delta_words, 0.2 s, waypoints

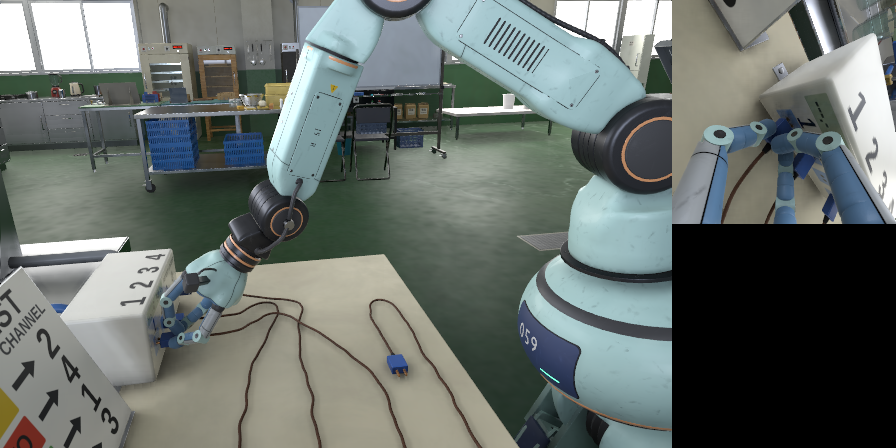R -260 387 637, -68 72 -14, -53 -34 78, 14, tips 0 -18 145, -5 -3 132, -16 12 145. Base. Camera 445, -1 32 95, 100 2 0

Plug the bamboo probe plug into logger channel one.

R left 9 near 2 tipaway 0 close 14t500526486i498498501m531475475
